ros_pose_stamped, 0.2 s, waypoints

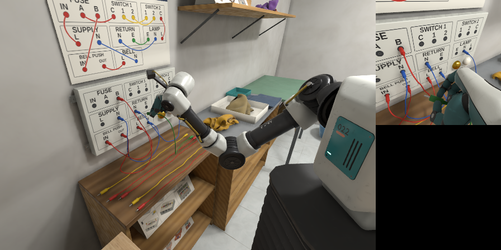R 546 -396 1083, 57 0 -82, 4 -100 2, 1, tips 18 35 106, 18 57 108, 7 45 63, -11 43 56, -22 42 51. Base. Camera 423 307 1404, -4 -88 -47, -100 4 0
pose: {position: {x: 0.5465, y: -0.3961, z: 1.0833}, orientation: {x: 0.955, y: 0.022, z: 0.296, w: 0.006}}
gripper: {position: 0.0009}
thumb: {thumb_x: 0.0178, thumb_y: 0.0348, thumb_z: 0.1062}
index: {index_x: 0.0184, index_y: 0.0570, index_z: 0.1083}
middle: {middle_x: 0.0068, middle_y: 0.0446, middle_z: 0.0632}
ring: {ring_x: -0.0105, ring_y: 0.0426, ring_z: 0.0560}
little: {little_x: -0.0221, little_y: 0.0416, little_z: 0.0513}
base: {forward: 0.0000, left: 0.0000, turn_left: 0.000}

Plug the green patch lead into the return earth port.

pose: {position: {x: 0.5317, y: -0.4502, z: 1.0832}, orientation: {x: 0.951, y: -0.107, z: 0.288, w: 0.045}}
gripper: {position: 0.0000}
thumb: {thumb_x: 0.0185, thumb_y: 0.0415, thumb_z: 0.1031}
index: {index_x: 0.0194, index_y: 0.0508, index_z: 0.1050}
middle: {middle_x: 0.0067, middle_y: 0.0443, middle_z: 0.0633}
ring: {ring_x: -0.0107, ring_y: 0.0429, ring_z: 0.0557}
little: {little_x: -0.0215, little_y: 0.0421, little_z: 0.0516}
